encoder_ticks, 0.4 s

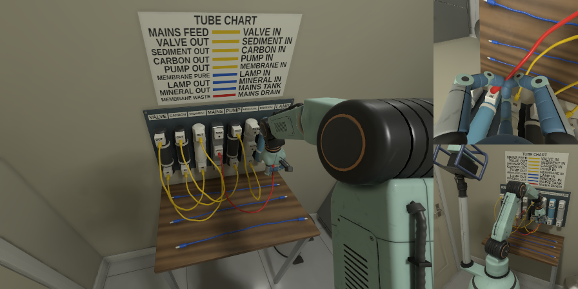R joints 7 22 94 -15 50 -72, 529 -115 1035, 12 -23 -97, 27 94 -19, 0, tips 0 -11 133, 3 3 133, -6 5 132. Torso joints 281. Base. Head -8 36. Camera 58 198 1547, 80 -11 -59, -14 -99 0
2123,2296,3114,1876,2613,1225,0,0,-11,133,3,3,133,-6,5,132,281,0,0,2048,1956,2457

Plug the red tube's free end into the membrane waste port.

2068,2323,3029,1888,2630,1050,35,0,16,106,-29,-17,85,22,-13,91,281,0,0,2048,1957,2458
